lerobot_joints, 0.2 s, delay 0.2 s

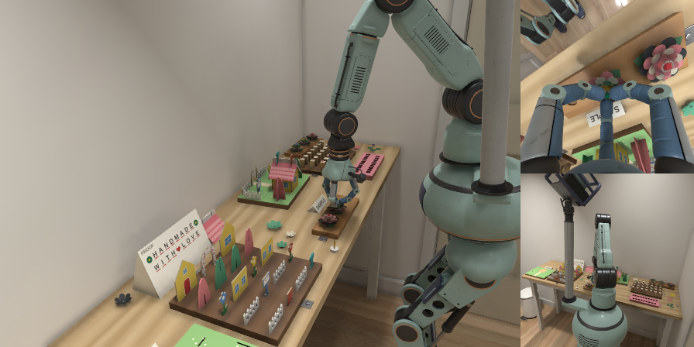R joints -31 29 131 -14 14 14, 297 192 47, 1 0 -100, 87 49 1, 8, tips 0 -12 132, 10 6 133, -11 5 132. Torso joints 291. Base. Camera -3 1241 616, 43 -81 -39, -89 -45 -5
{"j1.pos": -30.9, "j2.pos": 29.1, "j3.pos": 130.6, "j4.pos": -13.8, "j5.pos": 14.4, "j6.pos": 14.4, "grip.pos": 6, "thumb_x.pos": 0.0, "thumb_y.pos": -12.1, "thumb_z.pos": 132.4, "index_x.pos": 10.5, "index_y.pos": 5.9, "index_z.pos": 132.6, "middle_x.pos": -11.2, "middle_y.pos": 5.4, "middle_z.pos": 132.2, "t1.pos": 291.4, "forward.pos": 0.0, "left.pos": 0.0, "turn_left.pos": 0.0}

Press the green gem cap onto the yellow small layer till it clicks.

{"j1.pos": -30.8, "j2.pos": 30.0, "j3.pos": 130.4, "j4.pos": -14.4, "j5.pos": 13.8, "j6.pos": 15.0, "grip.pos": 5, "thumb_x.pos": 0.0, "thumb_y.pos": 7.6, "thumb_z.pos": 115.7, "index_x.pos": -14.0, "index_y.pos": -9.0, "index_z.pos": 105.9, "middle_x.pos": 14.3, "middle_y.pos": -8.6, "middle_z.pos": 106.1, "t1.pos": 291.3, "forward.pos": 0.0, "left.pos": 0.2, "turn_left.pos": 0.0}
